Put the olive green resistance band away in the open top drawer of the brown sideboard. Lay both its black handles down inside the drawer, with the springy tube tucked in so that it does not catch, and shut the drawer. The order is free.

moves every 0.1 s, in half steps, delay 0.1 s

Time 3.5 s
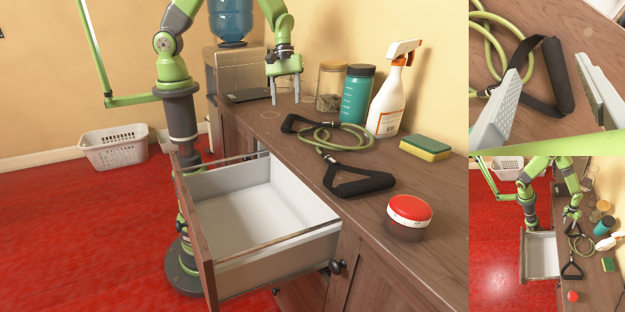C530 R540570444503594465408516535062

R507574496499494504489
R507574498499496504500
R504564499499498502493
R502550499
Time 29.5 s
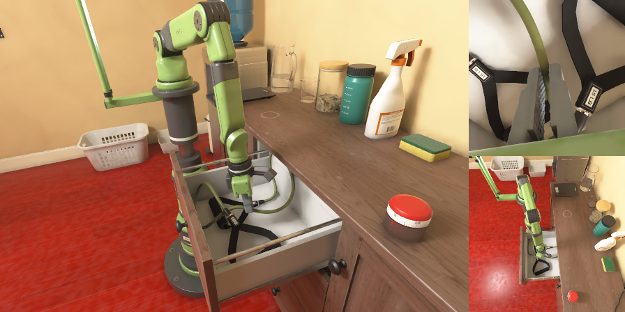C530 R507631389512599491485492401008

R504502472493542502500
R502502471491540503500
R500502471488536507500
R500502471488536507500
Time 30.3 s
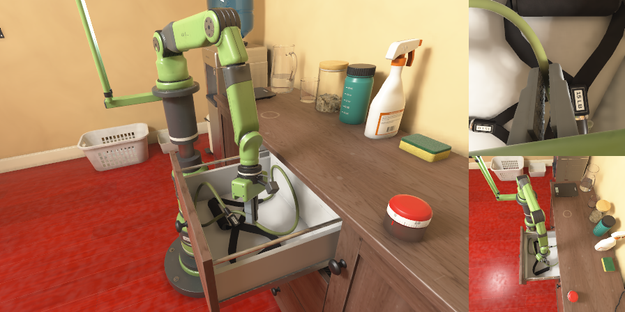C530 R508631378498596473437478425008

R502502473490538499500
R502502473489540497500
R504500474489540497500
R504504478489540497500
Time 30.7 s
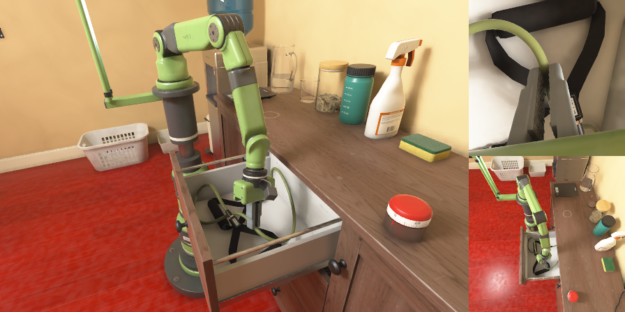C530 R508632373492594468419475447008

R508506481487536494500
R513512491488530490500
R520516502489522488500
R525520516493508488500
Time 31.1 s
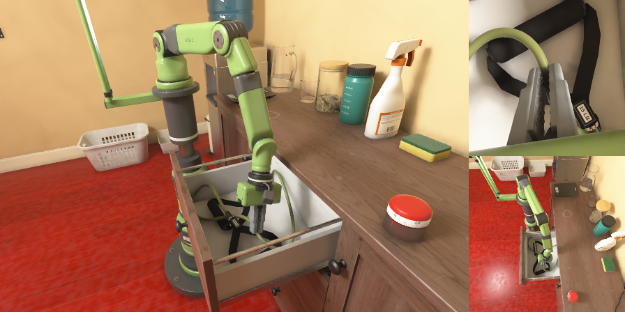C530 R511634371489592462409476467008

R524522526498496487500
R524524532503490484500
R523524534507490485500
R524524537510492486500
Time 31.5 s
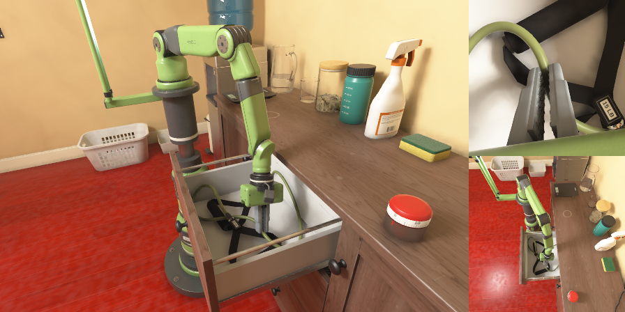C530 R516639377501593463408486462008

R523522536510492486500
R521520534512494487500
R515518527511494491500
R511510514
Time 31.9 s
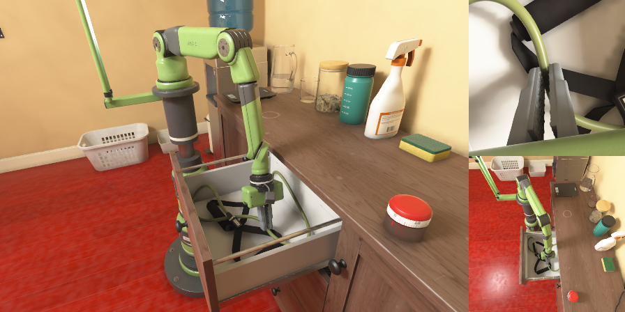C530 R519642383509595470409495458008

hold
hold
hold
R499500502500500500518
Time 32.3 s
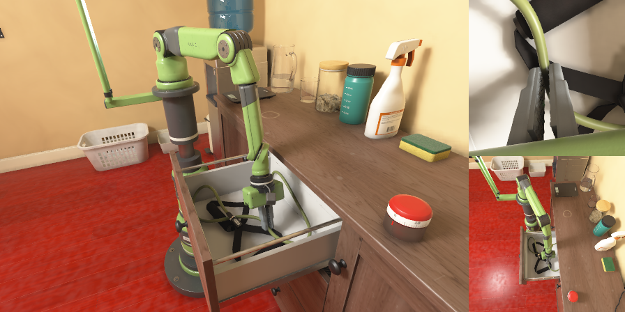C530 R520643383510595471410496458008

hold
hold
hold
hold
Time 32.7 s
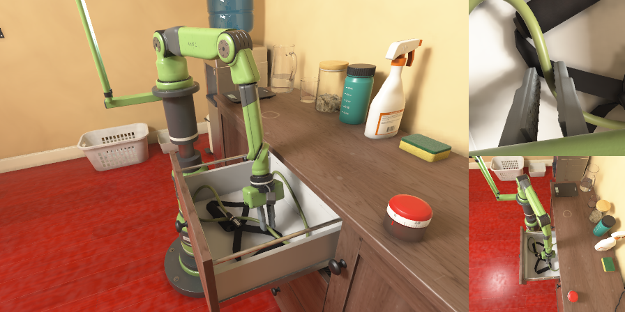C530 R520643384510595470410496458026

hold
hold
R498490501
R492470506
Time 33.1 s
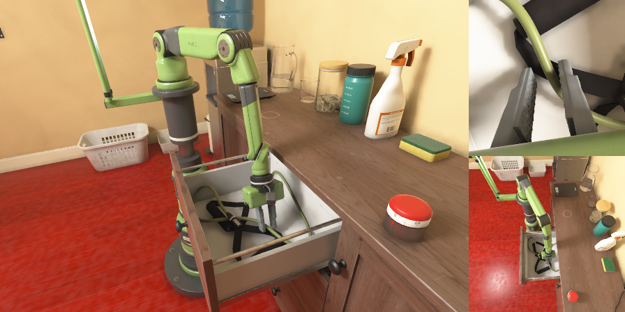C530 R520642384509595471410496458026

R483442507502498501500
R470416508505492504500
R457402504511484503500
R447400503518478501500
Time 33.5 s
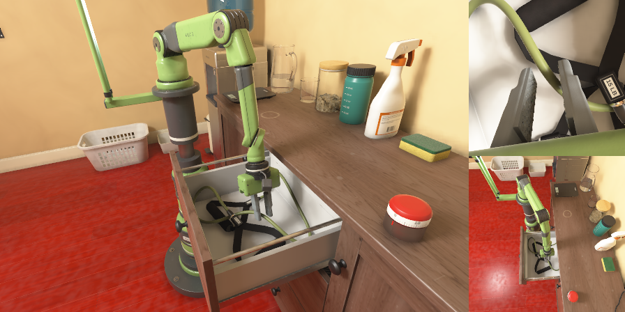C530 R515627385510596474412496453026

R444408498518472501500
R447416495510468501500
R452426494502464501500
R450422493501464498500
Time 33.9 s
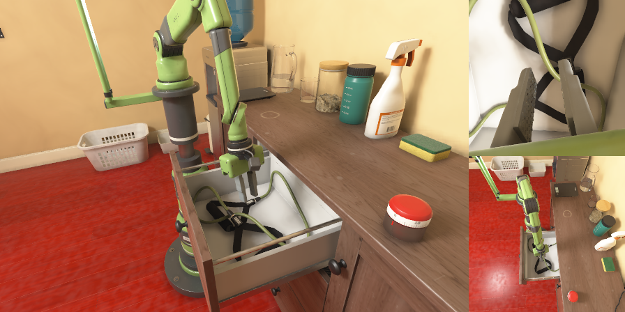C530 R503608384513598485426500433026

R444414492502462492497
R437412487502462488500
R432418484500462487494
R422432481496462486500
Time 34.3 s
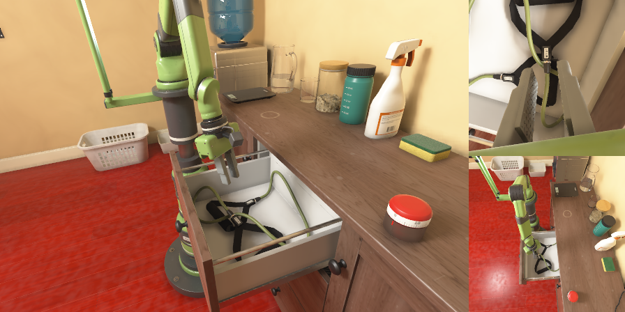C530 R493593381523597489442504419020

R413446476494464486493
R404468471493468483500
R399486468493470483495
R398504465488470484500
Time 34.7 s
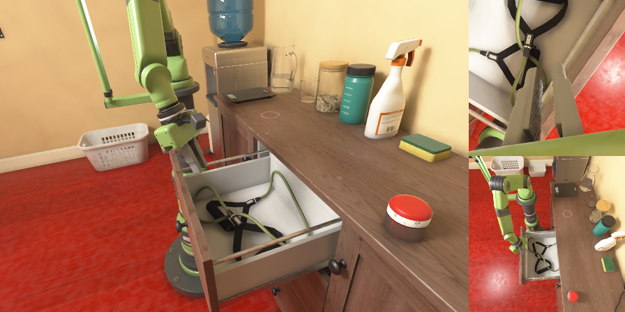C530 R472585375537592492465506407007

R403518467486468483500
R422542474487468481500
R444566483489468482493
R471584493493470483500
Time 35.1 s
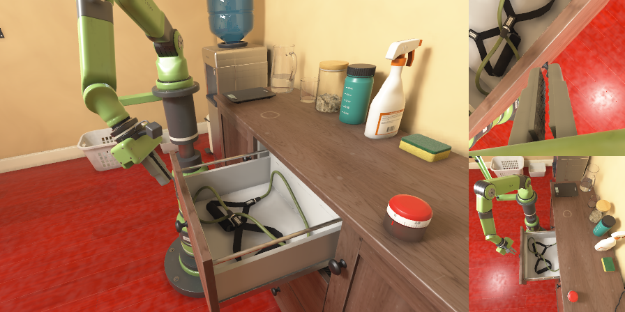C530 R458593371549587493484501401000

R491588502496474486500
R503578505497480489500
R505560504496484493500
R501534502
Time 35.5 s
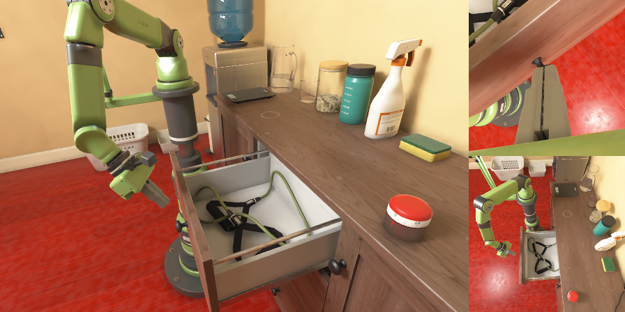C530 R458608371557582499499500400000

hold
R500502500500500500500
hold
hold
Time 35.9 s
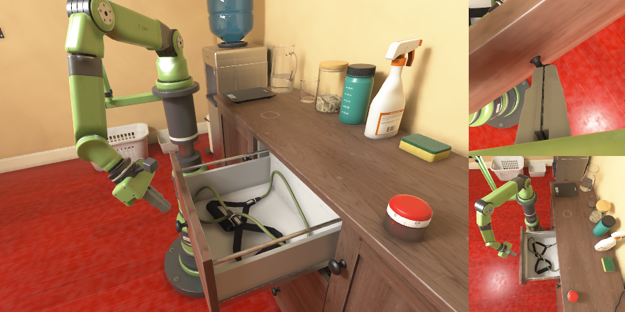C530 R458610371557582500500499400000

R515500505
R532500512
R551500519
R561500525501502498500
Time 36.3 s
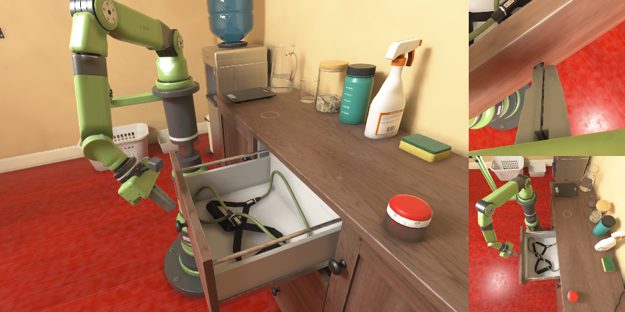C530 R463610373557582500500499400000

R579500530
R603498539504502495500
R616498543
R616500545503500497500
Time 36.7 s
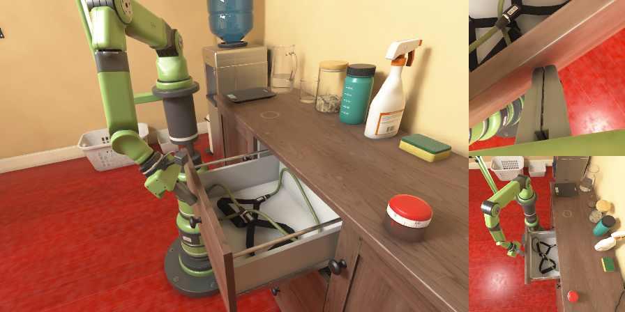C530 R478610379557582499499499400000

R616500545502498499500
R616500545
R614500545504498499500
R616500545
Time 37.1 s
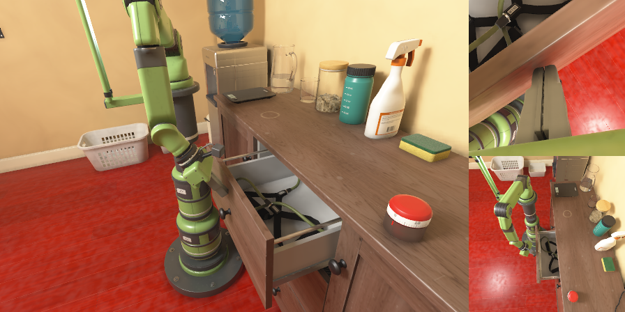C530 R501610388556583500500500400000

R616500545
R616500545
R612500544501498498500
R608500543
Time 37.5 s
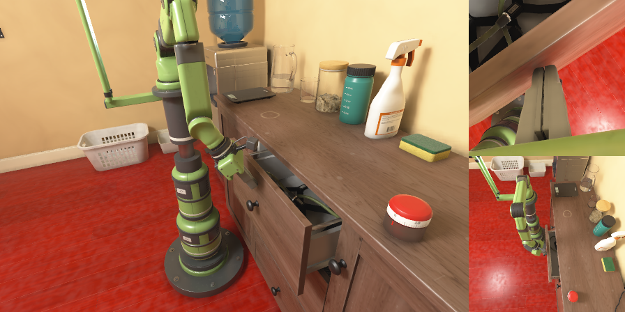C530 R521610395556583500500499400000

R590500535499498496500
R567500528
R550500521
R542500519
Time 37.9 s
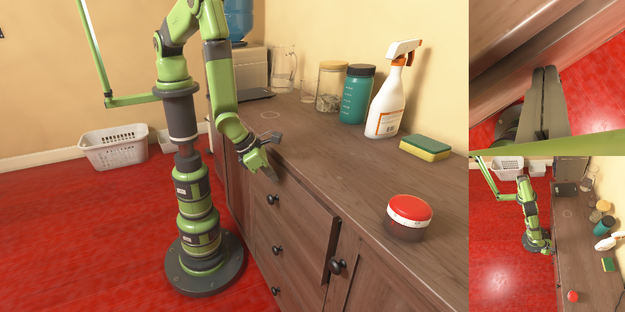C530 R531610399557582499500499400000

R538500518
R537500517
hold
hold
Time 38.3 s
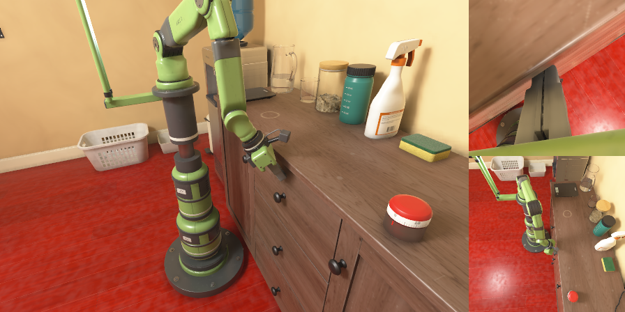C530 R534610400556583499500499400000

hold
hold
hold
hold
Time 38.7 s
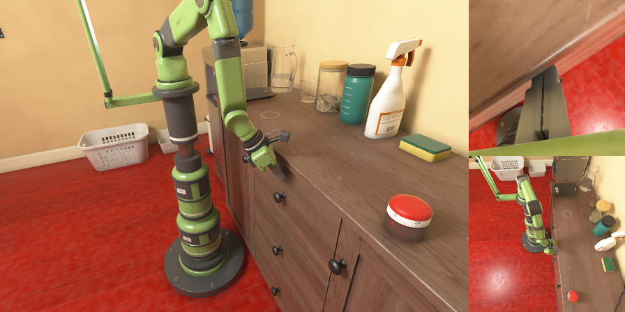C530 R534610400556583499500499400000

R501496504501498496510
R478490496501498496535
R445472481
R420452468502500499540
R414436466502502499540
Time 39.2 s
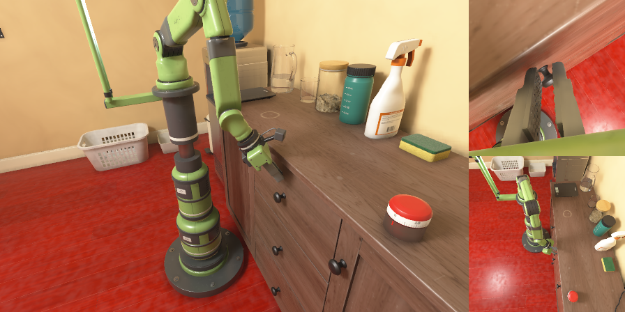C530 R528606398557582500501499400028

R419432469500502500540
R436442477498500499530
R455458482
R478478491
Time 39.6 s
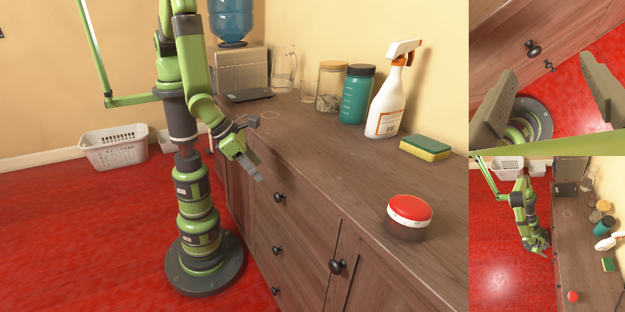C530 R513594393558582499500499400080

R492494498499500502500
hold
hold
hold
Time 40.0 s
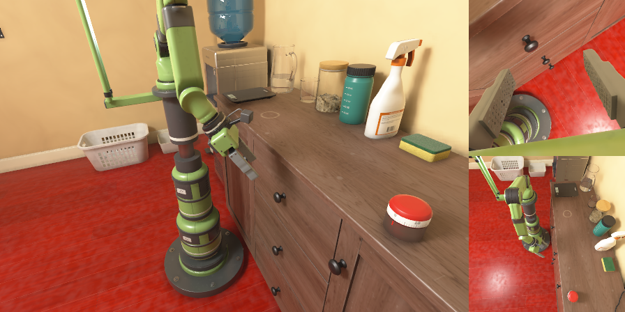C530 R511592392557582499500499400080

hold
hold
hold
hold
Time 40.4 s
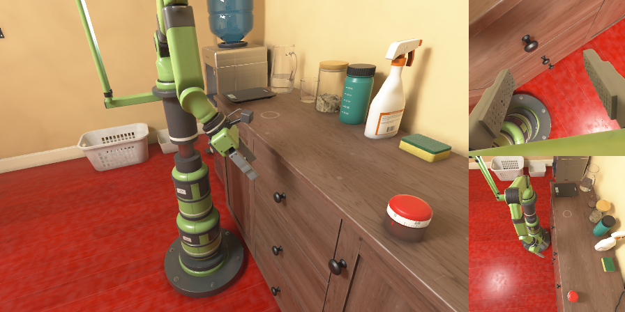C530 R511592392557582499500498400080

hold
hold
hold
hold
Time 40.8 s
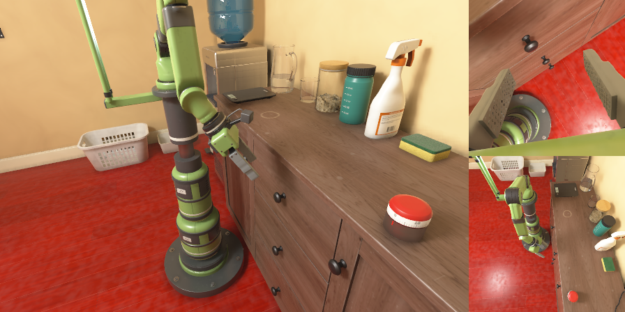C530 R511592392557582499500498400080

done
